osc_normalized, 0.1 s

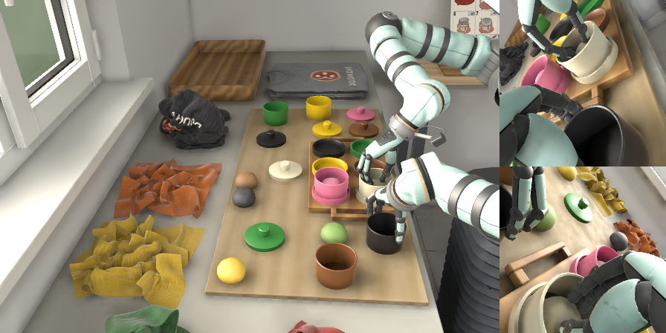R 448 61 77, 0 0 -100, 98 22 0, 16, tips 12 24 105, 20 53 105, 5 53 105. L 441 204 59, 0 0 -100, -46 89 0, 73, tips 12 3 105, 20 -82 106, 5 -82 105. Base. Camera 603 987 690, 12 -84 -53, -99 -11 -5

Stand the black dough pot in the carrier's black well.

[0.002, 0.001, 0.050, 0.000, 0.000, 0.000, 0.34, 0.000, 0.000, 0.000, 0.000, 0.000, 0.000, 0.000, 0.000, 0.000, 0.000, 0.000, 0.000, 0.000, 0.000, 0.000, -0.44, 0.000, 0.000, 0.000, 0.000, 0.000, 0.000, 0.000, 0.000, 0.000, 0.000, 0.000, 0.000]
